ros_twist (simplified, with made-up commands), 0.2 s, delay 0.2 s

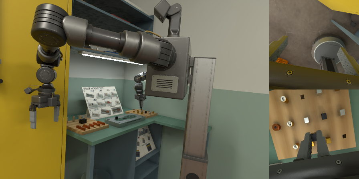R 401 -711 103, -9 -33 -94, -96 28 0, 12. L 519 362 170, 0 0 -100, 0 -100 0, 110. Base. Camera -79 934 409, 32 -94 -9, -94 -33 8

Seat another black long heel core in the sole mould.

right_twist: {linear: {x: 0.026, y: 0.203, z: 0.002}, angular: {x: 0.00, y: 0.00, z: 0.00}}
right_gripper: {position: 0.000}
left_twist: {linear: {x: 0.000, y: 0.000, z: 0.000}, angular: {x: 0.00, y: 0.00, z: 0.00}}
left_gripper: {position: 0.110}
cmd_vel: {linear: {x: 0.000, y: 0.000}, angular: {z: 0.00}}
